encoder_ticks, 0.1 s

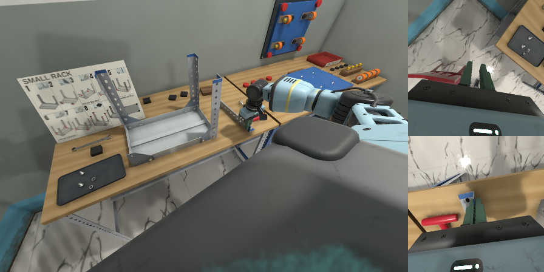R joints 65 71 -63 83 78 -77 16, 441 -538 33, -1 -1 -100, 10 100 -1, 2. L joints 109 85 -85 127 78 -84 -124, 410 419 241, 33 8 -94, 25 -97 0, 18. Torso joints 478. Base. Head -35 49. Camera 127 -46 577, 54 -38 -75, -58 -82 0
2788,2854,1335,2988,2938,1173,2226,2,3283,3021,1084,3489,2935,1090,635,18,478,0,0,2048,1646,2602

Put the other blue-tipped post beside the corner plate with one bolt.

2814,2895,1366,3046,2952,1140,2242,4,3282,3021,1083,3489,2935,1091,635,18,479,0,0,2048,1646,2602
